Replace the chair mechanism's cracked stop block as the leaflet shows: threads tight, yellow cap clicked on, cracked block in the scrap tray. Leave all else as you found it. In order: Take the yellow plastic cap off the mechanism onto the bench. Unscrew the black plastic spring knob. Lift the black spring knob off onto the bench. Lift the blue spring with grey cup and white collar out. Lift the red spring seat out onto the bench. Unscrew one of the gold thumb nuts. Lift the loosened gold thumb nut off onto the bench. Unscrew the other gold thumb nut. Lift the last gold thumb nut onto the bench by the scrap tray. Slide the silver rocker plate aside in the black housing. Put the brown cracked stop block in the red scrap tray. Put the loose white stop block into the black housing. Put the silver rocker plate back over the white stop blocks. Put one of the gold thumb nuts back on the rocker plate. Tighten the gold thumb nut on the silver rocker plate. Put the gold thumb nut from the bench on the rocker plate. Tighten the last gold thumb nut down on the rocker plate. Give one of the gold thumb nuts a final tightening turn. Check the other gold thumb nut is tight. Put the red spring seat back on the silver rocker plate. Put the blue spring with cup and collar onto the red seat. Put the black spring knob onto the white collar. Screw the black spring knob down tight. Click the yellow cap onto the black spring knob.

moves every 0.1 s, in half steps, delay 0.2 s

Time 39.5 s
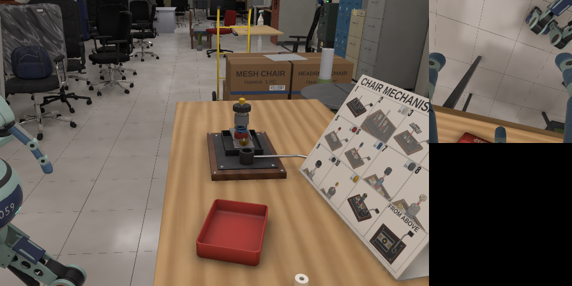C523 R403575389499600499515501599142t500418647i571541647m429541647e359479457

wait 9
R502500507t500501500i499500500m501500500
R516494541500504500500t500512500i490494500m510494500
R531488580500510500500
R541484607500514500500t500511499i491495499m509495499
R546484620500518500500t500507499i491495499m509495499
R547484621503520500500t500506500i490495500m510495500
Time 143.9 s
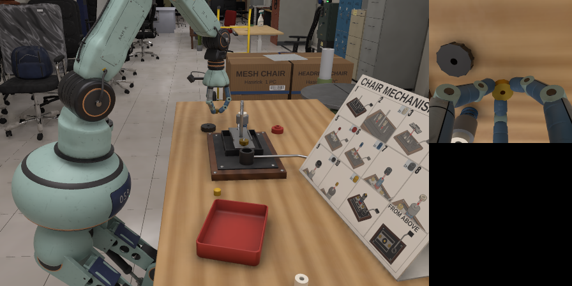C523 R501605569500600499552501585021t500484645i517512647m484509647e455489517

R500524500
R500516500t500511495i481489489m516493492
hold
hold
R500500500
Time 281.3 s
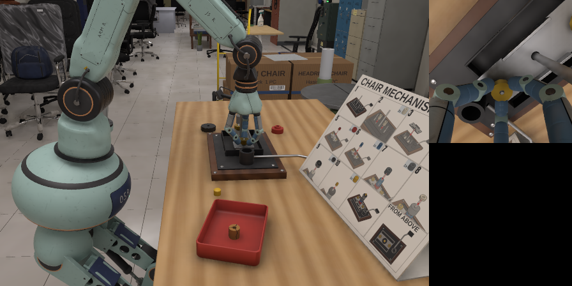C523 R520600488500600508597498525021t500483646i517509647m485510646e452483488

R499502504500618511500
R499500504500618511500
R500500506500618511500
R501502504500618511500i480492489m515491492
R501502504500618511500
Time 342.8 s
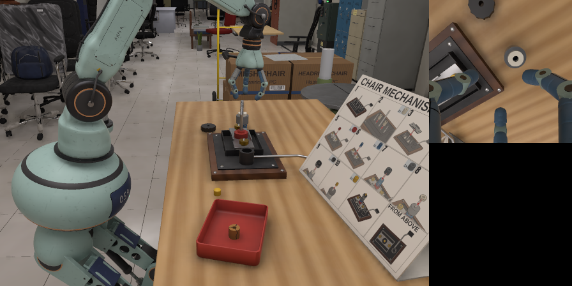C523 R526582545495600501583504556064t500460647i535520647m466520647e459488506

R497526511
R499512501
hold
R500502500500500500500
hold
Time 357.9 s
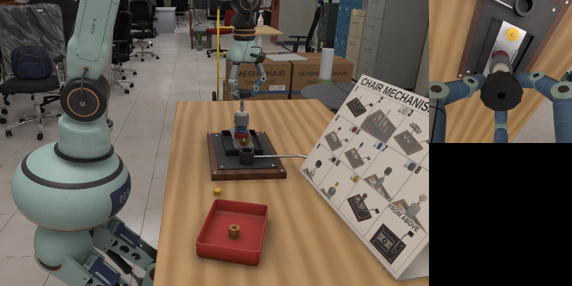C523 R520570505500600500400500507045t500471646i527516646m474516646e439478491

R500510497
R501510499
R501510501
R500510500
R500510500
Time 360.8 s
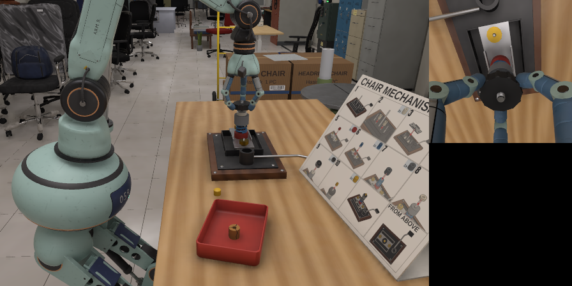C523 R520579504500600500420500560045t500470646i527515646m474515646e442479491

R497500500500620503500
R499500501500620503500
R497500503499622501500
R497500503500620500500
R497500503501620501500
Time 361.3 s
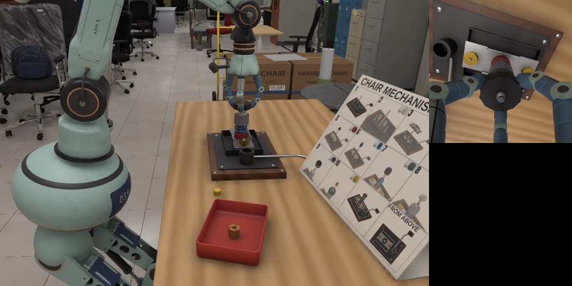C523 R520579504500600500530500596045t500470646i527515646m474515646e442479491

R497500503501622501500
R499500504499620501500
R499500504499618501500
R500500503501620501500
R500500503501620501500
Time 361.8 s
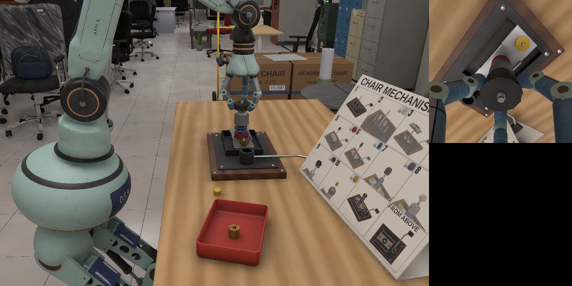C523 R520579504500600499599500515045t500470646i526515646m473516646e442479491

R500500503500618500500
R500500503500620500500
R500500503501620501500
R501500501501622501500
R501500501500620500500
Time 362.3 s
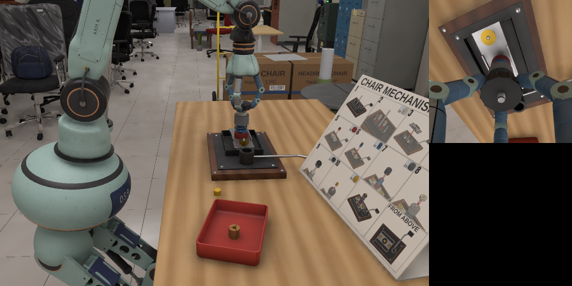C523 R520579505500600500557500418045t500471646i527515646m474516646e442479491

R501500501500620500500
R501500501500618500500
R500500500500622503500
R500500500500620503500
R501500499500610500500
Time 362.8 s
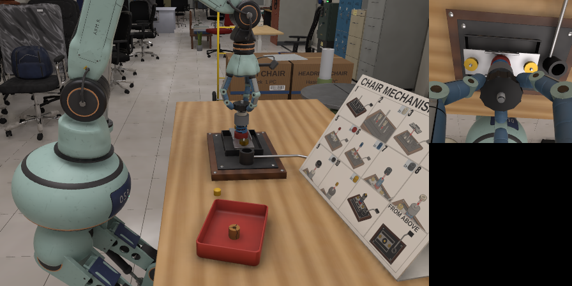C523 R520579505500600500451500413045t500471646i527515646m474516646e442479491

R500500500500572500500
hold
R500500500500504500500
hold
hold
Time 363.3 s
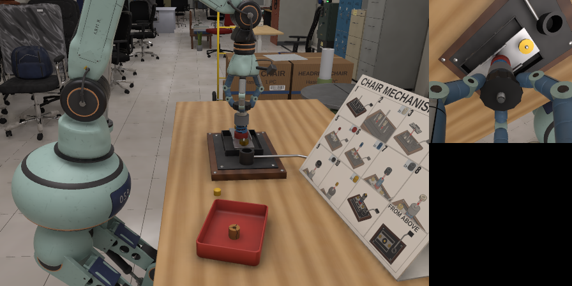C523 R520579505500600500408500460045t500470646i527515646m474516646e443479491

R500498500500498500500t500513496i483492494m515490494
R499498501500488500500t500504499i494497499m505497499
R499498501500450500500t500499500i501500500m499501500
R499498501501412499500t500497500i503501500m498502500
R499498501501392499500t500496500i504502500m496503500
R499500499500390500500t500494500i504502500m495503500
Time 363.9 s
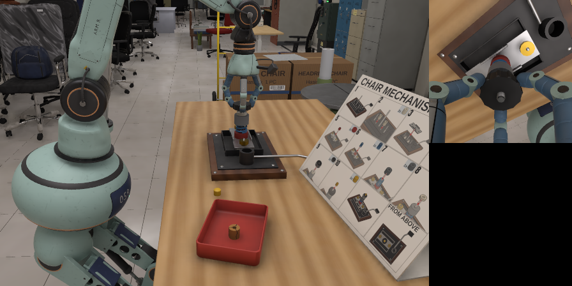C523 R520579505500600500416500446047t500469647i528516646m473516646e443479491

R500500500500390500500i504502500m497502500
R500500500501390499500i501501500
R500500500501390499500m499500500
R500500500500388500500
R501500499500388500500
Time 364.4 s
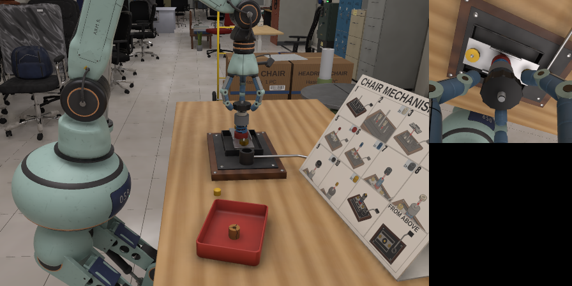C523 R520579505500600500502500400059t500462647i533519647m468519646e442479491

R500500500500390500500
R500500500501390499500
R500500500501388499500
R500500500500390500500
R500500500500390500500
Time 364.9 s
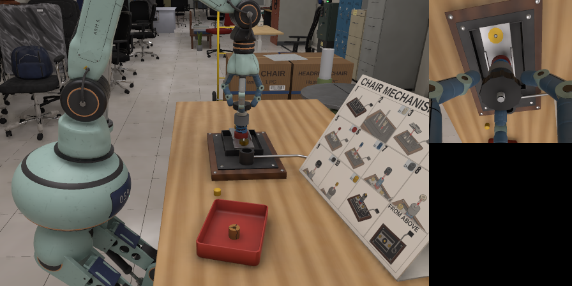C523 R520579505500600500587500451059t500462647i532519647m468519646e442479491

R500500500501390499500
R500500500501390499500
R500500500500390500500
R500502500499390499500
R500500500500388497500
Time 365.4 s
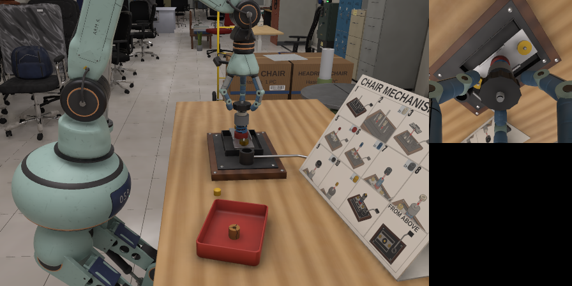C523 R520578505500600500587500550059t500462647i532519647m468519646e442479491

R500500500501390499500
R500500500500390500500
R500500500500388500500
R500500500500390500500
R500500500501390499500
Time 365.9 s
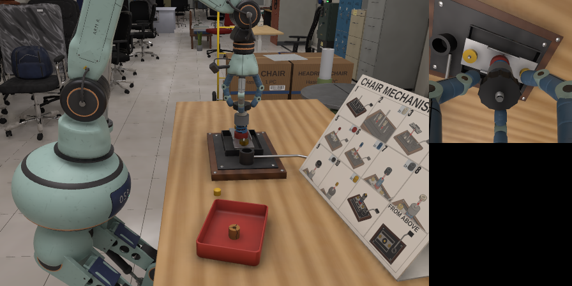C523 R520579505500600500501500600059t500462647i532519647m468519646e442479491

R500500500500390497500
R500500500500390497500
R500500500500388500500
R500500500500396500500
R500500500500434500500
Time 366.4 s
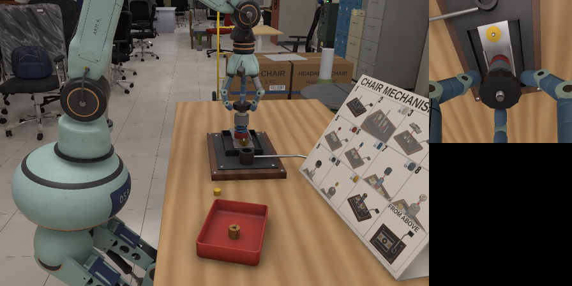C523 R520579505500600500415500552059t500462647i532519647m468519646e442479491

hold
hold
R500500500501500499500
hold
R500500500500500500500
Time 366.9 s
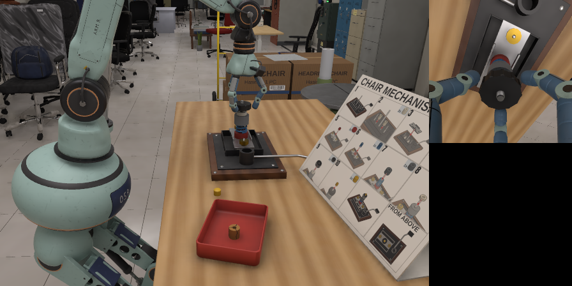C523 R520579505500600500400500505059t500462647i532519647m468519646e443479491

Rt500505500i496497500m504498500
R500500500500502500500
R500500500500504500500t500505500i496498500m504498500
Rt500505500i496498500m504498500
R500500500500504500500t500505500i499500500m504498500
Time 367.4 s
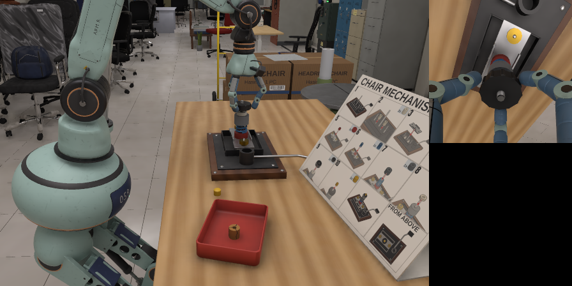C523 R520579505500600500400500506053t500466647i530517647m470518646e442479491

R500500500500506500500t500499500m504498500
R499500499500518500500t500503499i496498499m503498499
R499500499499556501500t500511496i486492495m511493496
R500500500499596501500t500518494i479488491m518488492
R500500500499616501500t500520493i477488490m521487490
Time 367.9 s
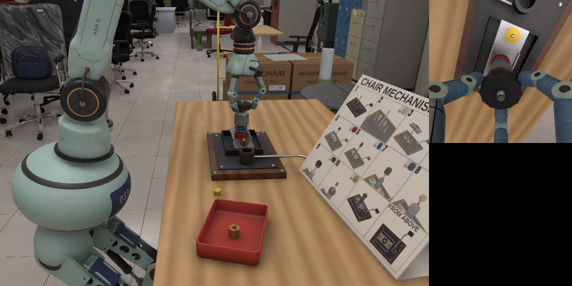C523 R520579505500600500401500513049t500467647i529516647m473516647e442479491

R500500500500618500500
R500500500500616500500i479487490
R499500501499618501500t500518493
R499500501500618503500
R499500501501620501500
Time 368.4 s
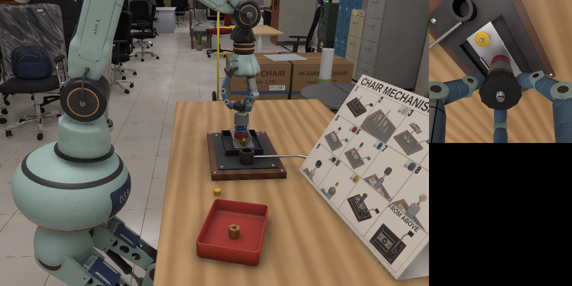C523 R520579504500600500458500591045t500469646i527516646m474515646e442479491

R499500501500618500500
R499500501499618501500
R499500501500618503500
R499500501501618501500
R499500501500618500500
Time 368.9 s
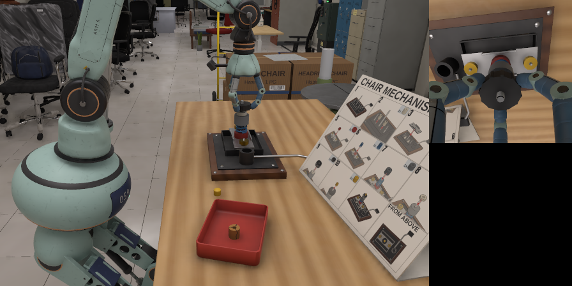C523 R520579504500600499563500578045t500469646i527516646m474515646e442479491

R499500501500618500500
R499500501501618501500
R499500501501620501500
R500500503501618501500
R500500503500618500500
